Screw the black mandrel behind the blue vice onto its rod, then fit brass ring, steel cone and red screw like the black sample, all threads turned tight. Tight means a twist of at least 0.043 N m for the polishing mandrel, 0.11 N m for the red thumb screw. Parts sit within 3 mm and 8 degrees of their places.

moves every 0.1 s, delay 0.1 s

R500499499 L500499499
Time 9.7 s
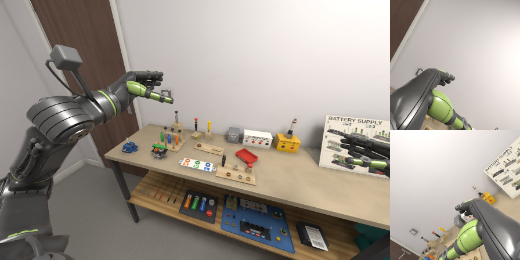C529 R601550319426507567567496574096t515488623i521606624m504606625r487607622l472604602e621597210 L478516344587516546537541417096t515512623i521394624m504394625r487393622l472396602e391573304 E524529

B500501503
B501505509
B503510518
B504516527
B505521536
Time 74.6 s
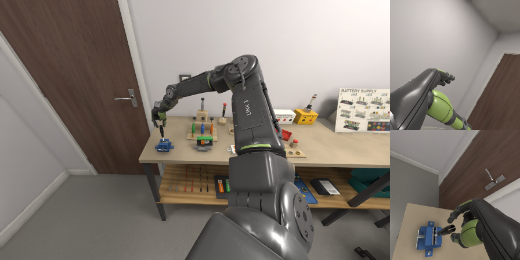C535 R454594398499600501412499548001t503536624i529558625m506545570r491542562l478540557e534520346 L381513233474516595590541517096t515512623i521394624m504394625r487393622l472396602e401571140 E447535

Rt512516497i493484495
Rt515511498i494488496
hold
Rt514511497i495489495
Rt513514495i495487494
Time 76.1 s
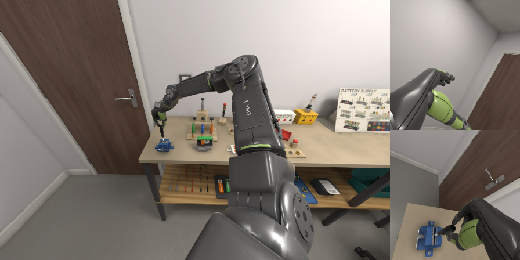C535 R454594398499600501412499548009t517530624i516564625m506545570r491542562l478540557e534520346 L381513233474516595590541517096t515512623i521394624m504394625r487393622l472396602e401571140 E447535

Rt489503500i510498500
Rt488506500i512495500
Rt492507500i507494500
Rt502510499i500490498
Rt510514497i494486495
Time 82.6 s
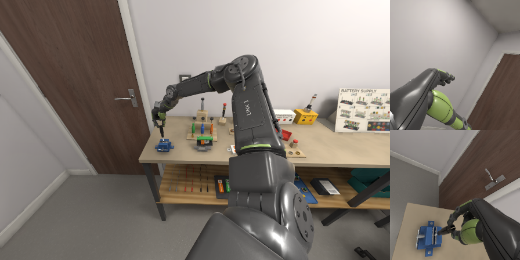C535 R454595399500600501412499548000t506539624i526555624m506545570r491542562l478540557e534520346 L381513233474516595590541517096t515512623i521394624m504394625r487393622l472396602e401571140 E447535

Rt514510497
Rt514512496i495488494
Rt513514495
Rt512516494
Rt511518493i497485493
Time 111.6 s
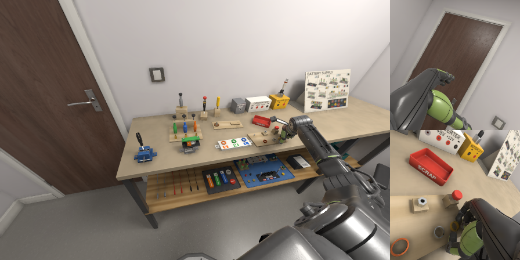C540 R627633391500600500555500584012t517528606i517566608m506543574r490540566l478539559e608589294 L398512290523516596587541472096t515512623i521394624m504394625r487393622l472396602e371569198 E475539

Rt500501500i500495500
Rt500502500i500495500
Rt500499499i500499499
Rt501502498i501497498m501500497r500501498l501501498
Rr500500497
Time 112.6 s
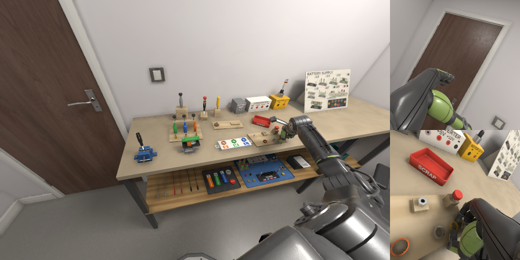C539 R627633391500600500555500584007t517531606i518562607m506543569r490540561l479540555e608589294 L398512290523516596587541473096t515512623i521394624m504394625r487393622l472396602e371569198 E475539

hold
Rm500501498r500501498l500501498
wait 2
R500495500m500500499r500501499
R499490499
R495479499500497500500
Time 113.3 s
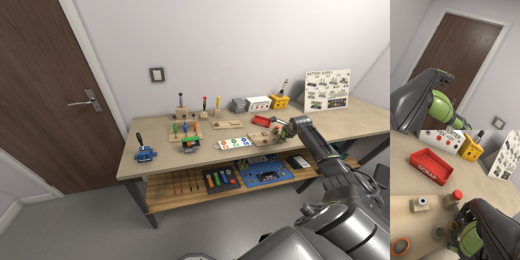C540 R627632391500600500555500584008t518531606i518563608m506544565r490541558l478541552e608588294 L398512290523516596587541472096t515512623i521394624m504394625r487393622l472396602e371569198 E475539

R488470497500493500500t500501499
R477464495500490500500t500500499i501497499m500500501r500500501l500500501
R466464494500488500500m500500502r500500502
R457468493500487500500l501500502
R453473492500486500500i500497499m500500502
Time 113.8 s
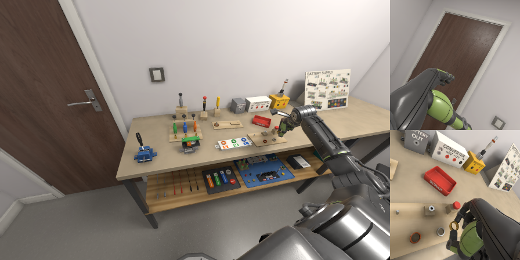C539 R615616389500600500540500592008t518530606i518562608m506544566r490542559l478541553e611584293 L398512290523516596587541473096t515512623i521394624m504394625r487393622l472396602e371569198 E475539

R451478492500485501500
R450481492500484501500t500501500
R448483492500483500500t500502499i501495498m500500499l500500499
R448485492500482500500t500503499r500500499
R448487492500482501500m500500498r499501498
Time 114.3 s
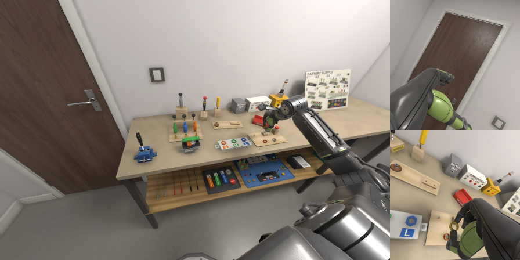C540 R587605385500600500511500599008t518530606i518562608m506544567r490542560l479541554e611583295 L398512290523516596587541473096t515512623i521394624m504394625r487393622l472396602e371569198 E475539

R448488492500482501500l500500499
R449489492500482501500
R450490492500481501500
R450491492500481500500
R451491492500481500500
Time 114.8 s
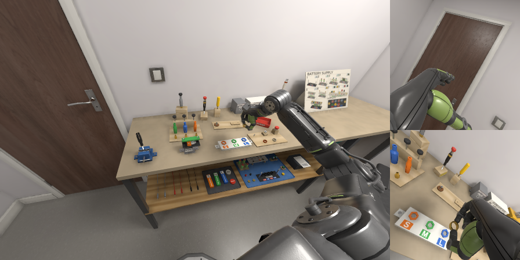C540 R559600381500600500476500597008t518531606i518562608m506544565r490542558l478541553e605582303 L398512290523516596587541473096t515512623i521394624m504394625r487393622l472396602e371569198 E475539

R451492492500482501500
R451493492500482501500t500502499
R452493492500481501500t499501499i500497499m500500501r500499501l501500501
R452493492500481500500m500500502
R452494492500482500500r500499502
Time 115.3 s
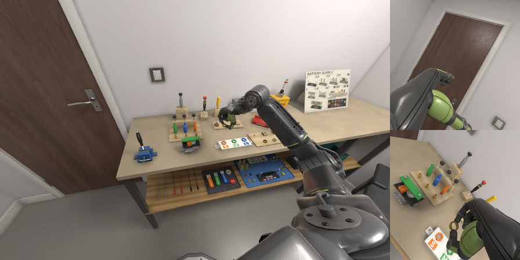C540 R531596377500600500443500582008t517531606i518562608m506544566r490542558l479541553e591586314 L398512290523516596587541473096t515512623i521394624m504394625r487393622l472396602e371569198 E475539

R452494492500482501500l500500501
R451494492500482501500
R451494492501482500500
R450494492501481500500
R449493491500481501500
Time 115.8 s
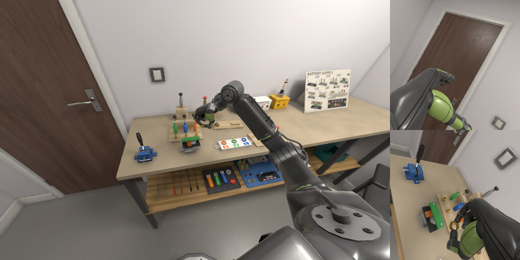C540 R504593373500600500418500557008t517531606i518562608m506544567r490541560l478541554e572587325 L398512290523516596587541473096t515512623i521394624m504394625r487393622l472396602e371569197 E475539

R448493491500482501500
R448494491500483500500
R448494491500483500500
R449494491501483501500
R449494492501484501500i501496498
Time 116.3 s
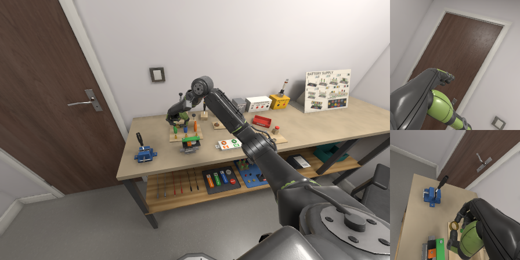C540 R475590369500600499403500526008t517531606i518562608m506544567r490541560l478541554e548582331 L398512290523516596587541473096t515512623i521394624m504394625r487393622l472396602e371569197 E475539

R449495492500486501500t500502499i501495498
R448495491500487501500m500500499r500501499l501500499
R450496491501487500500r500501498
R457497493501489500500i501495498m500500498l500500498
R465499494500492501500
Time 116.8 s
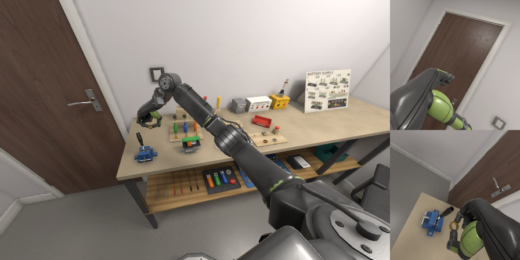C540 R446589364501600500400501499008t517531606i518562608m506544566r490542559l479541554e524572330 L398512290523516596587541473096t515512623i521394624m504394625r487393622l472396602e372569197 E475539

R477502496500495501500r500500499
R486503498501497501500
R495502499
R500500499t500501499i500496498m500500501r500500501l501500501
hold
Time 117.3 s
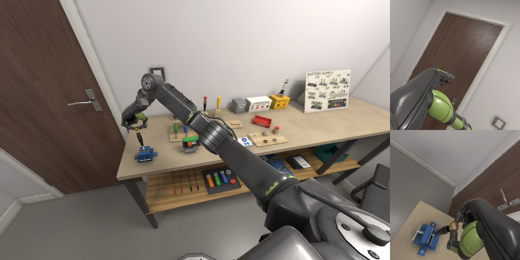C540 R436590363500600500400500492008t517531606i518562608m506544565r490542558l478541552e517569328 L398512290523516596587541473096t515512623i521394624m504394625r487393622l472396602e372569197 E475539

Rm500500502r500500502l501500502
hold
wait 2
R503499499
hold
hold
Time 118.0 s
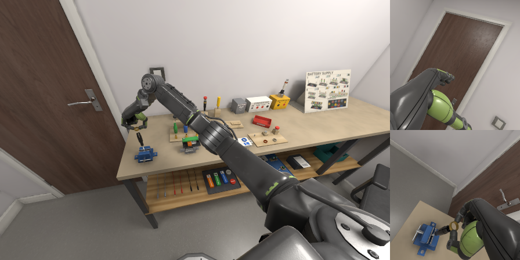C540 R436590363500600500400500492008t517530606i518562608m506544567r490542560l479541554e517569328 L398512290523516596587541473096t515512623i521394624m504394625r487393622l472396602e372569197 E475539

hold
R501500499
R501502500
R501504500
R501504499
R501504499
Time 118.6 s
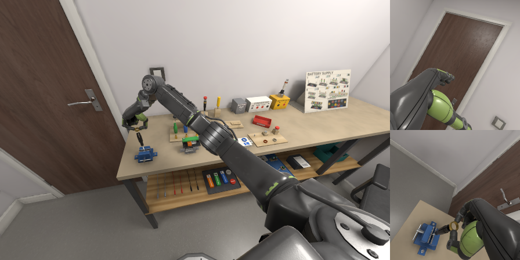C540 R436592363500600500400500492008t517530606i518562608m506544567r490542560l479541554e517570328 L398512290523516596587541473096t515512623i521394624m504394625r487393622l472396602e372569197 E475539

R501503500
R501503500
R501504499
R501504499
R502504499
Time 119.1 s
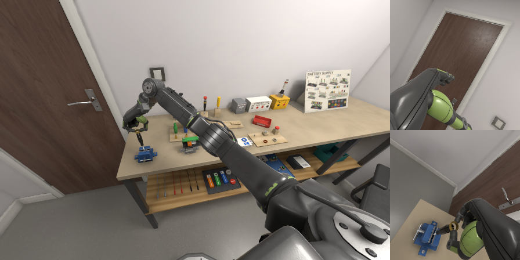C540 R436594363500600500400500492008t517530606i518562608m506544567r490542560l479541554e517572328 L398512290523516596587541473096t515512623i521394624m504394625r487393622l472396602e372569197 E475539

R502504499
R502504500
R501504500
R501504499
R501504499
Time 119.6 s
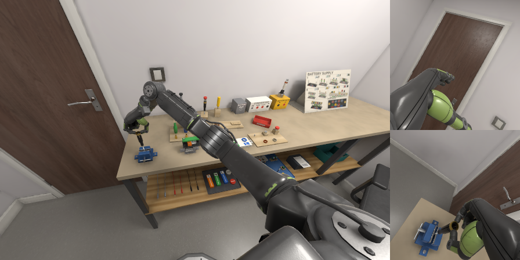C540 R436597363500600500400500492008t517530606i518562608m506544567r490542560l479541554e518574327 L398512290523516596587541473096t515512623i521394624m504394625r487393622l472396602e372569197 E475539

R502503500
R502504499
R502504499
R502503499
hold
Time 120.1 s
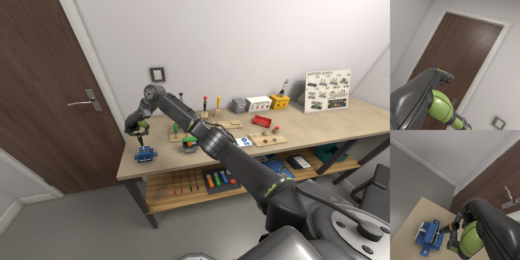C540 R436600363499600500400499492008t517530606i518562608m506544567r490542560l479541554e518575327 L398512290523516596587541473096t515512623i521394624m504394625r487393622l472396602e372569197 E475539

R502499499
hold
R501499500
hold
hold
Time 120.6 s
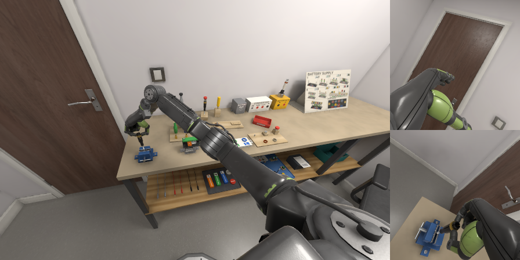C540 R436600363500600500400500492008t517531606i518562608m506544567r490542560l479541554e518575327 L398512290523516596587541472096t515512623i521394624m504394625r487393622l472396602e372569197 E475539

hold
Rt500501500i500497500m500500501r500499501
Rt501498505i499502507
Rt501486514i497517516m500500503r500499501l500500501
Rt499471517i496534515m500499505r500500502l500500502
Rt499465511i499535508m500500505r500501503
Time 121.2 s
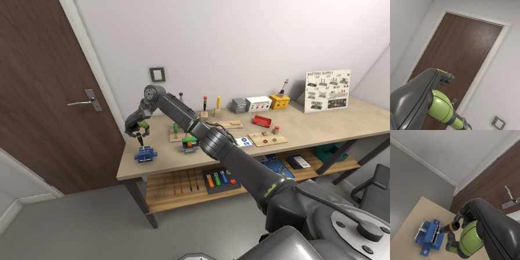C540 R436600363500600500400500492032t518516621i514581624m506544570r490541561l478540555e518575327 L398512290523516596587541473096t515512623i521394624m504394625r487393622l472396602e372569197 E475539

Rt499476504m500500504r500501503l500500502
Rt498486499r500500502
Rt498494499i500504499l500500502
Rt499496499i500503499r500499501
Rr500499501
